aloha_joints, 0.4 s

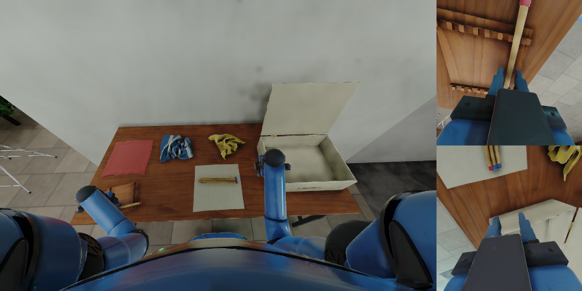R joints 2 -3 126 -1 -107 -92, 447 -235 185, 27 -3 -96, 96 0 27, 40. L joints 53 8 86 0 -95 -130, 328 541 33, 0 0 -100, -98 -21 0, 26. Torso joints 756. Base. Camera 104 -4 874, 60 -2 -80, -4 -100 0
[0.921, 0.145, 1.509, 0.003, -1.652, -2.275, 0.28, 0.039, -0.046, 2.196, -0.025, -1.875, -1.612, 0.43, 0.756, 0.000, 0.000, 0.000]

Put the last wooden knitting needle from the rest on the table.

[0.920, 0.145, 1.494, 0.002, -1.635, -2.274, 0.28, 0.038, -0.046, 2.196, -0.025, -1.875, -1.612, 0.43, 0.756, 0.000, 0.000, 0.000]
